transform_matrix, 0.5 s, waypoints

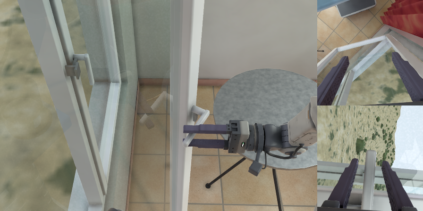R 643 -298 1344, 90 44 -1, 0 1 100, 44. L 532 113 1482, 0 0 -100, 22 98 0, 80. Camera 427 197 2082, 33 -56 -76, -87 -49 -2
right matrix: -0.445 0.003 0.896 0.643 0.896 0.010 0.445 -0.298 -0.008 1.000 -0.007 1.344; gripper: 0.044
left matrix: -0.976 0.220 -0.003 0.532 0.220 0.976 0.002 0.113 0.003 0.001 -1.000 1.482; gripper: 0.080

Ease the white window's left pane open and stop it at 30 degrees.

right matrix: -0.448 0.004 0.894 0.603 0.894 0.012 0.448 -0.318 -0.009 1.000 -0.009 1.345; gripper: 0.080
left matrix: -0.976 0.220 -0.003 0.532 0.220 0.976 0.001 0.113 0.003 0.001 -1.000 1.482
